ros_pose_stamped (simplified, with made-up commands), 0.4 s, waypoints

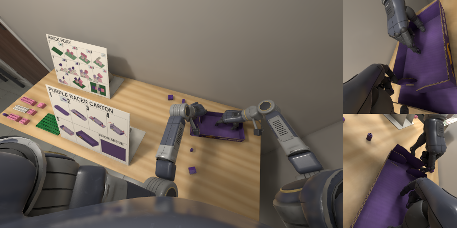R 449 -263 795, 0 0 -100, 19 98 0, 48, tips 15 5 124, 15 91 125, 6 44 72, -10 41 64, -21 39 58. L 481 -96 819, 22 5 -97, -53 84 -8, 33, tips 16 -14 110, 15 -81 113, 6 -44 75, -10 -40 66, -22 -39 59. Base. Camera 96 7 1478, 51 5 -86, 9 -100 0
right_pose: {position: {x: 0.4486, y: -0.2634, z: 0.7954}, orientation: {x: 0.097, y: 0.995, z: 0.001, w: 0.002}}
right_gripper: {position: 0.0476}
right_thumb: {thumb_x: 0.0146, thumb_y: 0.0045, thumb_z: 0.1240}
right_index: {index_x: 0.0147, index_y: 0.0906, index_z: 0.1250}
right_middle: {middle_x: 0.0064, middle_y: 0.0437, middle_z: 0.0723}
right_ring: {ring_x: -0.0099, ring_y: 0.0408, ring_z: 0.0638}
right_little: {little_x: -0.0213, little_y: 0.0391, little_z: 0.0578}
left_pose: {position: {x: 0.4813, y: -0.0964, z: 0.8194}, orientation: {x: -0.281, y: 0.953, z: -0.009, w: 0.113}}
left_gripper: {position: 0.0333}
left_thumb: {thumb_x: 0.0158, thumb_y: -0.0142, thumb_z: 0.1098}
left_index: {index_x: 0.0149, index_y: -0.0813, index_z: 0.1126}
left_middle: {middle_x: 0.0062, middle_y: -0.0436, middle_z: 0.0747}
left_ring: {ring_x: -0.0097, ring_y: -0.0403, ring_z: 0.0656}
left_little: {little_x: -0.0216, little_y: -0.0391, little_z: 0.0594}
base: {forward: 0.0000, left: 0.0000, turn_left: 0.000}

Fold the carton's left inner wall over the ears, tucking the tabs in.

right_pose: {position: {x: 0.4469, y: -0.2666, z: 0.7794}, orientation: {x: 0.097, y: 0.995, z: -0.001, w: -0.002}}
right_gripper: {position: 0.0512}
right_thumb: {thumb_x: 0.0148, thumb_y: 0.0012, thumb_z: 0.1241}
right_index: {index_x: 0.0147, index_y: 0.0922, index_z: 0.1251}
right_middle: {middle_x: 0.0064, middle_y: 0.0438, middle_z: 0.0726}
right_ring: {ring_x: -0.0099, ring_y: 0.0408, ring_z: 0.0645}
right_little: {little_x: -0.0211, little_y: 0.0392, little_z: 0.0578}
left_pose: {position: {x: 0.4576, y: -0.0489, z: 0.8466}, orientation: {x: -0.300, y: 0.953, z: -0.019, w: 0.035}}
left_gripper: {position: 0.0452}
left_thumb: {thumb_x: 0.0177, thumb_y: -0.0070, thumb_z: 0.1239}
left_index: {index_x: 0.0144, index_y: -0.0894, index_z: 0.1248}
left_middle: {middle_x: 0.0062, middle_y: -0.0439, middle_z: 0.0741}
left_ring: {ring_x: -0.0098, ring_y: -0.0408, ring_z: 0.0656}
left_little: {little_x: -0.0210, little_y: -0.0388, little_z: 0.0585}
base: {forward: -0.0001, left: -0.0001, turn_left: 0.000}
